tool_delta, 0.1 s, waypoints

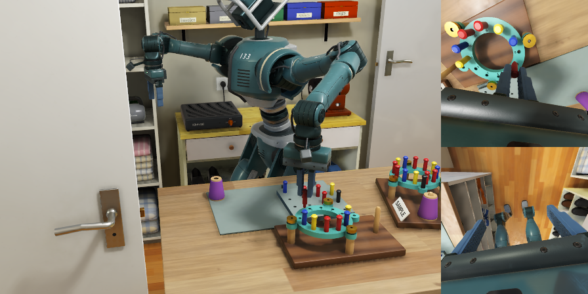R -258 433 1652, 0 100 0, -40 0 92, 110. L 205 521 1028, 0 100 0, -90 0 44, 14. Base. Camera 673, -1 36 93, 100 3 0

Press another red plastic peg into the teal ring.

R500500500 L518506516500501500486 B500501500
